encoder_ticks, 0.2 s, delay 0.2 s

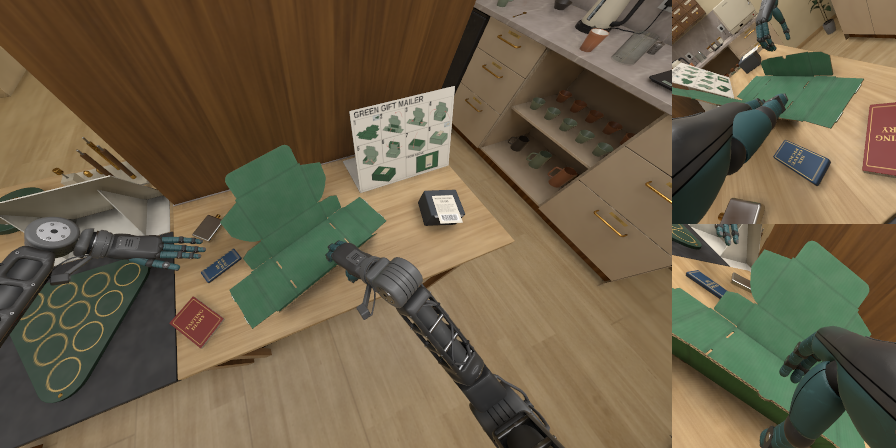R joints 9 19 -34 125 22 -72 2, 435 -14 897, 12 12 -99, 72 68 17, 63, tips 15 8 124, 21 85 125, 4 86 125, -13 85 122. L joints 9 70 -12 84 113 -80 -86, 449 472 897, 3 -8 -100, -21 97 -9, 28, tips 56 -104 75, 27 -144 96, 4 -150 106, -18 -145 97. Torso joints 356. Base. Head 0 60. Camera 227 0 1504, 50 0 -87, 0 -100 0
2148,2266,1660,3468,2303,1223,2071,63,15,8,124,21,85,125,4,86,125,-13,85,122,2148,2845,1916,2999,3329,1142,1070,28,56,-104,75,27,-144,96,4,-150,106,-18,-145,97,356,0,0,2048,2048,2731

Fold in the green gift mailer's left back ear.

2142,2241,1632,3362,2268,1317,2059,28,15,26,125,21,69,125,4,68,126,-13,70,122,2149,2845,1915,2999,3329,1142,1071,29,56,-104,74,26,-144,97,4,-153,102,-18,-145,97,356,0,0,2048,2047,2731
